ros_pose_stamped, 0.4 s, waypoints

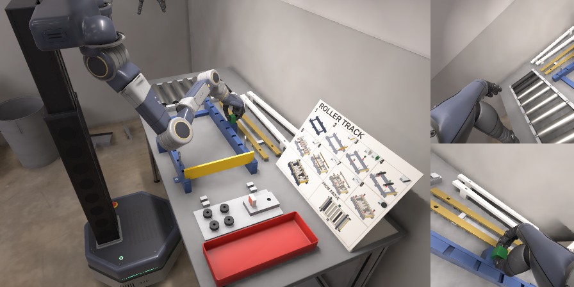R 543 -107 86, -1 2 -100, 100 -3 -1, 18, tips 15 30 125, 24 62 126, 6 63 125, -10 43 56, -22 42 51. L 332 390 439, 0 0 -100, -100 0 0, 96, tips 15 12 123, 21 -106 124, 4 -106 125, -13 -107 122, -28 -104 102. Base. Camera 81 -1111 794, 28 74 -61, 93 -36 -1
right_pose: {position: {x: 0.5425, y: -0.1073, z: 0.0864}, orientation: {x: -0.718, y: -0.695, z: -0.004, w: 0.008}}
right_gripper: {position: 0.0182}
right_thumb: {thumb_x: 0.0152, thumb_y: 0.0296, thumb_z: 0.1247}
right_index: {index_x: 0.0239, index_y: 0.0624, index_z: 0.1258}
right_middle: {middle_x: 0.0065, middle_y: 0.0632, middle_z: 0.1253}
right_ring: {ring_x: -0.0099, ring_y: 0.0430, ring_z: 0.0561}
right_little: {little_x: -0.0219, little_y: 0.0420, little_z: 0.0507}
left_pose: {position: {x: 0.3318, y: 0.3897, z: 0.4389}, orientation: {x: 0.707, y: -0.707, z: 0.000, w: 0.002}}
left_gripper: {position: 0.0960}
left_thumb: {thumb_x: 0.0150, thumb_y: 0.0120, thumb_z: 0.1231}
left_index: {index_x: 0.0211, index_y: -0.1056, index_z: 0.1242}
left_middle: {middle_x: 0.0040, middle_y: -0.1062, middle_z: 0.1253}
left_ring: {ring_x: -0.0126, ring_y: -0.1069, ring_z: 0.1215}
left_little: {little_x: -0.0282, little_y: -0.1044, little_z: 0.1022}
base: {forward: 0.0000, left: 0.0000, turn_left: 0.000}

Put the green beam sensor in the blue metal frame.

right_pose: {position: {x: 0.5425, y: -0.1074, z: 0.0857}, orientation: {x: -0.718, y: -0.696, z: -0.004, w: 0.008}}
right_gripper: {position: 0.0305}
right_thumb: {thumb_x: 0.0152, thumb_y: 0.0225, thumb_z: 0.1247}
right_index: {index_x: 0.0232, index_y: 0.0704, index_z: 0.1259}
right_middle: {middle_x: 0.0064, middle_y: 0.0702, middle_z: 0.1253}
right_ring: {ring_x: -0.0099, ring_y: 0.0421, ring_z: 0.0575}
right_little: {little_x: -0.0217, little_y: 0.0410, little_z: 0.0527}
left_pose: {position: {x: 0.3320, y: 0.3897, z: 0.4389}, orientation: {x: 0.707, y: -0.707, z: 0.000, w: 0.001}}
base: {forward: -0.0001, left: 0.0000, turn_left: 0.000}
